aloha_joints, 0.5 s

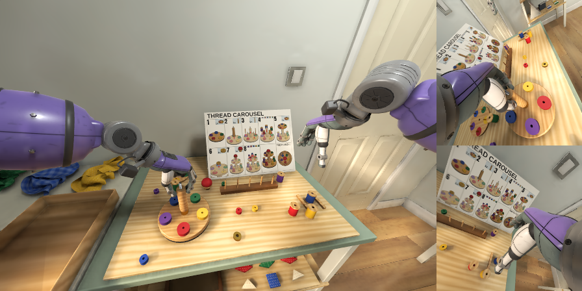R joints 128 74 -76 110 -108 82 -135, 535 -345 231, 0 0 -100, 99 -17 0, 96, tips 15 -12 123, 21 106 124, 4 106 125, -13 107 122. L joints 152 35 -128 101 125 -32 -23, 533 50 132, 0 1 -100, -39 92 1, 26, tips 14 -26 124, 24 -66 125, 7 -68 126, -10 -43 56. Torso joints 332. Base. Head -8 29. Camera 202 -13 459, 87 -13 -48, -15 -99 0
[2.645, 0.612, -2.225, 1.762, 2.185, -0.565, -0.398, 0.27, 0.014, -0.026, 0.124, 0.024, -0.066, 0.125, 0.007, -0.068, 0.126, -0.010, -0.043, 0.056, 2.241, 1.289, -1.324, 1.915, -1.888, 1.426, -2.360, 1.00, 0.015, -0.012, 0.123, 0.021, 0.106, 0.124, 0.004, 0.106, 0.125, -0.013, 0.107, 0.122, 0.332, 0.000, 0.000, 0.000, -0.148, 0.500]

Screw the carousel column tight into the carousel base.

[2.922, 0.392, -2.561, 1.959, 1.518, -0.292, 0.891, 0.27, 0.015, -0.027, 0.124, 0.024, -0.067, 0.125, 0.007, -0.068, 0.126, -0.010, -0.040, 0.063, 2.239, 1.290, -1.325, 1.916, -1.890, 1.424, -2.360, 1.00, 0.015, -0.012, 0.123, 0.021, 0.106, 0.124, 0.004, 0.106, 0.125, -0.013, 0.107, 0.122, 0.333, 0.000, 0.000, 0.000, -0.148, 0.500]
